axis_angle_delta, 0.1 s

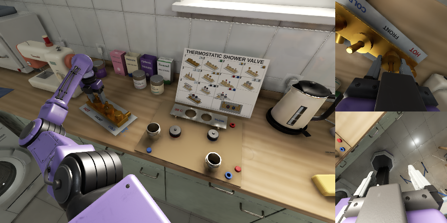R 354 -235 268, 0 0 -100, 0 -100 0, 94. L 239 748 75, 0 0 -100, -61 79 0, 51. Base. Head 47 46. Camera 105 60 603, 47 51 -72, 74 -68 0

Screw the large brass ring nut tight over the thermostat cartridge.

right position: 0.0 0.0 0.0
left position: 0.0 0.0 0.0; rotation: 0.00 0.00 -1.00 2.7; gripper: 3.9
base: 0.0 0.0 0.0
